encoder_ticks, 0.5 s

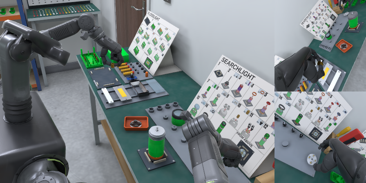R joints 113 55 -100 111 -121 73 -108, 563 -246 890, 5 -1 -100, 98 -17 5, 55, tips 15 12 124, 24 82 125, 6 82 125, -10 40 66, -21 39 59. L joints 126 74 -94 98 109 -74 -14, 493 349 1007, 0 0 -100, -77 64 0, 4, tips 17 -34 106, 18 -60 108, 6 -45 63, -11 -43 56, -22 -42 51. Torso joints 178. Base. Camera 33 -611 1533, 44 72 -53, 85 -52 0
3329,2671,908,3312,675,2875,822,55,15,12,124,24,82,125,6,82,125,-10,40,66,-21,39,59,3484,2889,976,3162,3294,1206,1889,4,17,-34,106,18,-60,108,6,-45,63,-11,-43,56,-22,-42,51,178,0,0,2048

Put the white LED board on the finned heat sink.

3294,2678,895,3315,632,2847,840,55,16,12,124,24,82,125,6,82,125,-10,40,66,-21,39,59,3484,2889,976,3162,3293,1205,1890,0,18,-40,103,19,-53,104,6,-45,63,-11,-43,56,-22,-42,51,178,0,0,2048
